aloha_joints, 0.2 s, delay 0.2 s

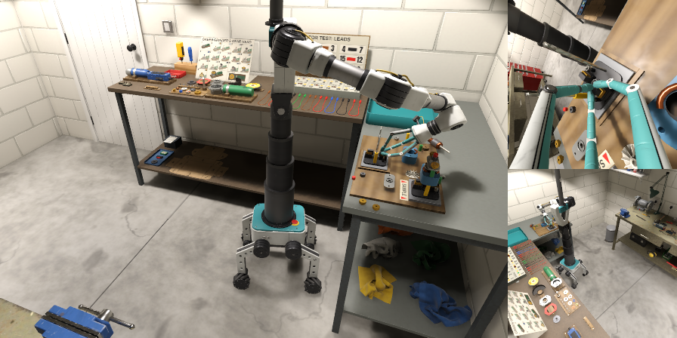R joints 73 25 -97 63 123 -101 54, 454 -131 912, -74 21 -64, 61 -18 -77, 4, tips 0 -5 197, 10 3 198, -10 3 198. Torso joints 478. Base. Camera 22 -1445 1658, -9 83 -54, 100 9 -2
[1.283, 0.437, -1.685, 1.104, 2.143, -1.768, 0.936, 0.03, 0.000, -0.005, 0.197, 0.010, 0.003, 0.198, -0.010, 0.003, 0.198, 0.478, 0.000, 0.000, 0.000]

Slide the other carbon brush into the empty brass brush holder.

[1.309, 0.441, -1.720, 1.118, 2.173, -1.753, 0.934, 0.05, 0.000, -0.008, 0.197, 0.012, 0.004, 0.198, -0.013, 0.004, 0.198, 0.477, 0.000, 0.000, 0.000]
